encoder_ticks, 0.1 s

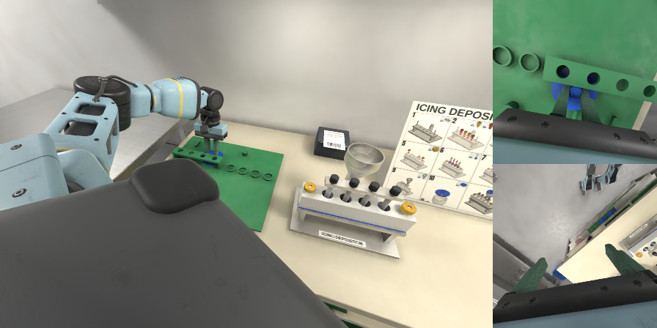R joints 4 131 41 106 -44 98 -141, 349 -314 1304, 0 0 -100, 0 100 0, 110. L joints 107 73 -110 70 102 -81 24, 415 597 915, -15 -9 -99, -50 87 0, 21. Torso joints 480. Base. Head 48 43. Camera 116 62 1408, 49 55 -68, 75 -67 0
2099,3541,2520,3254,1551,3166,448,110,3265,2882,792,2845,3203,1130,2326,21,480,0,0,2048,2597,2533

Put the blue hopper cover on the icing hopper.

2099,3541,2520,3254,1551,3166,448,110,3272,2886,796,2850,3199,1119,2329,10,480,0,0,2048,2596,2533
